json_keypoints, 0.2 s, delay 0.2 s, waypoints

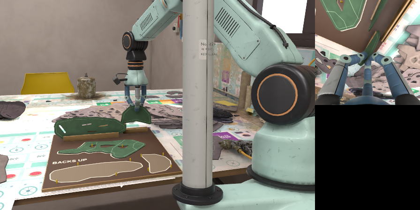R 488 278 113, -4 -2 -100, 100 8 -4, 0, tips 0 -8 145, 2 4 144, -4 4 146. Base. Camera -525 344 394, 96 -14 -26, -14 -99 2
{"arm": {"points": [492.6, 279.8, 232.9, 478.1, 276.8, 113.4, 498.0, 278.3, 112.6], "thumb": [0.0, -7.9, 145.4], "index": [1.8, 4.0, 144.5], "middle": [-4.1, 3.6, 145.7]}, "base": [0.0, 0.0, 0.000]}

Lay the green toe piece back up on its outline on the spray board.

{"arm": {"points": [474.0, 234.9, 249.1, 417.0, 262.9, 142.4, 477.4, 250.2, 125.9], "thumb": [0.0, 21.7, 122.7], "index": [-29.9, -17.3, 109.4], "middle": [29.2, -17.2, 108.7]}}
